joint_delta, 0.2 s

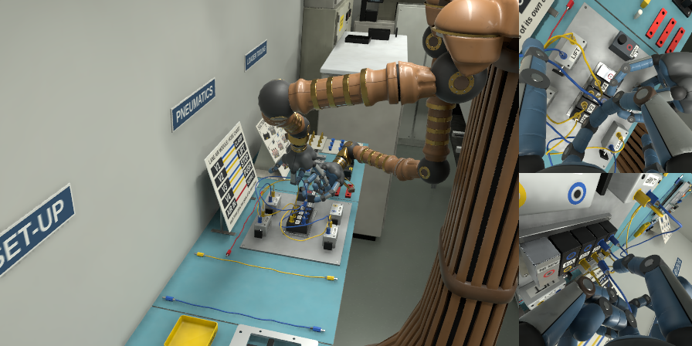R joints 33 -12 7 97 63 -97 -96, 471 -267 127, 44 77 -46, 28 37 89, 0, tips 0 29 136, 29 0 179, 0 -24 90, -30 0 179. L joints 2 79 -120 92 -108 39 -2, 522 -250 205, 0 -39 -92, -18 -91 38, 0, tips 0 7 163, 124 0 174, 1 -7 162, -116 0 177. Torso joints 655. Base. Camera 252 1447 1071, 22 -87 -44, -97 -26 2

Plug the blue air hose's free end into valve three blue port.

R503511497452545503479500t500508482i500500500m500502513r500500500 L500500500500500500500501t500480481i505500497m499529470r500500500 B500500500
